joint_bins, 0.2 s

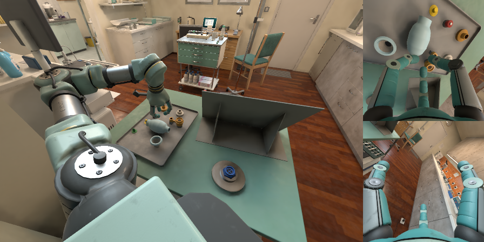R joints -3 126 -81 117 36 103 46, 295 -500 235, 90 43 -7, 42 -83 37, 142, tips 0 -82 147, 71 41 147, -71 41 147. L joints 73 95 -66 122 -135 112 66, 333 523 137, 14 18 -97, 23 95 21, 23, tips 0 20 147, 17 -10 147, -17 -10 147. Torso joints 306. Base. Head 50 42. Camera 76 64 548, 48 57 -67, 77 -64 0

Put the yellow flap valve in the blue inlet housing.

128 128 128 128 128 128 128 255 128 128 128 128 128 128 128 128 128 124 141 112 113 136 96 143 42 128 128 128 128 128 128 128 128 128 128 128 128 128 128 128
